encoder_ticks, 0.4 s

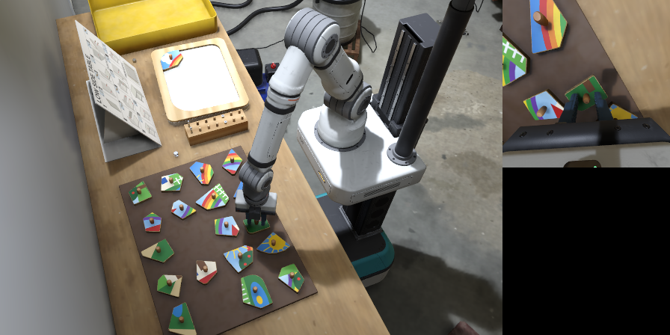R joints -27 28 129 1 23 143, 415 184 899, 0 1 -100, -89 45 0, 30. Torso joints 543. Base. Camera 652 827 2078, -20 -56 -80, -94 34 -1
1737,2364,3520,2057,2306,3679,30,543,0,0,2048

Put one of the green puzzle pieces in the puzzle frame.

1737,2365,3521,2057,2303,3678,0,543,0,0,2048
